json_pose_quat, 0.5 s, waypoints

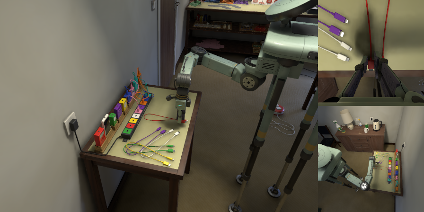R 538 292 39, 2 1 -100, 16 -99 -1, 16. Base. Camera 200 1275 872, 35 -73 -58, -90 -43 0
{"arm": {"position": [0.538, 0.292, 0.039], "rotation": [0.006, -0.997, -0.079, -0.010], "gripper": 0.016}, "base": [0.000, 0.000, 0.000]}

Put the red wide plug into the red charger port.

{"arm": {"position": [0.572, 0.328, 0.085], "rotation": [0.022, -0.980, -0.081, -0.182], "gripper": 0.000}}
